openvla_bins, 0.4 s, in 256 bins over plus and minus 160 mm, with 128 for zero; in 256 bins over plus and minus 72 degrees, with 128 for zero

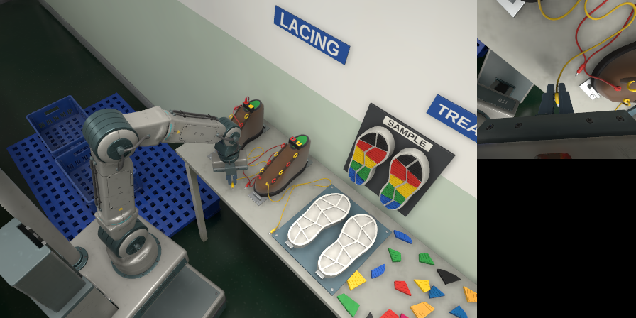R -22 73 1176, 6 68 73, 100 -9 0, 7. Camera 1034, 0 -61 -79

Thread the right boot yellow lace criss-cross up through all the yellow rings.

113 70 64 116 160 137 0
